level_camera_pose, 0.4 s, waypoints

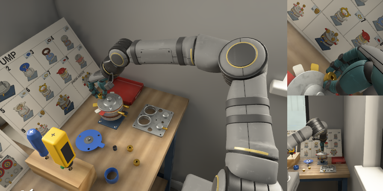R -167 531 561, 2 100 -1, -91 2 42, 11, tips 12 27 105, 20 50 105, 5 52 105. Base. Camera 638, -2 69 72, 100 3 0
R458633390502600499409502542011t500500500i500500500m500500500 B500500500

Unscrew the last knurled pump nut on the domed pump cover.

R458632391500600499410500456000t502517494i498490497m500494497
